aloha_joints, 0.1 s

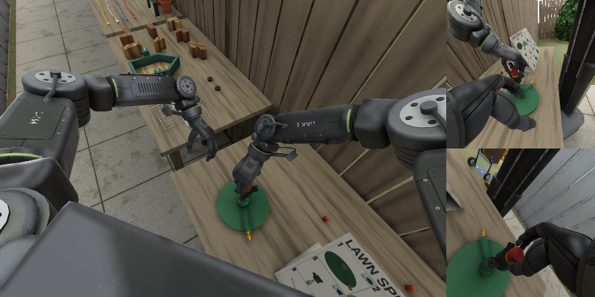R joints 90 1 -131 77 -33 57 64, 381 39 188, 0 2 -100, -94 34 1, 32, tips 13 15 104, 20 60 105, 6 60 105, -8 33 55, -18 33 50. L joints 74 47 -102 77 132 -76 -68, 420 209 224, -51 4 -86, 8 100 0, 53, tips 13 -6 105, 20 -72 105, 5 -72 105, -8 -34 55, -18 -33 50. Torso joints 911. Base. Camera 122 25 769, 52 18 -83, 33 -94 0
[1.290, 0.818, -1.788, 1.348, 2.304, -1.332, -1.189, 0.66, 0.013, -0.006, 0.105, 0.020, -0.072, 0.105, 0.005, -0.072, 0.105, -0.008, -0.034, 0.055, -0.018, -0.033, 0.050, 1.562, 0.016, -2.292, 1.343, -0.582, 0.995, 1.111, 0.40, 0.013, 0.015, 0.104, 0.020, 0.060, 0.105, 0.006, 0.060, 0.105, -0.008, 0.033, 0.055, -0.018, 0.033, 0.050, 0.911, 0.000, 0.000, 0.000]

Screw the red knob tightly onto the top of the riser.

[1.289, 0.818, -1.787, 1.348, 2.304, -1.332, -1.188, 0.66, 0.014, -0.006, 0.105, 0.020, -0.073, 0.105, 0.005, -0.072, 0.105, -0.008, -0.034, 0.055, -0.017, -0.033, 0.050, 1.483, -0.031, -2.185, 1.231, -0.787, 1.247, 0.983, 0.36, 0.013, 0.016, 0.104, 0.020, 0.056, 0.105, 0.006, 0.055, 0.105, -0.008, 0.033, 0.055, -0.018, 0.033, 0.050, 0.912, 0.000, 0.000, 0.000]
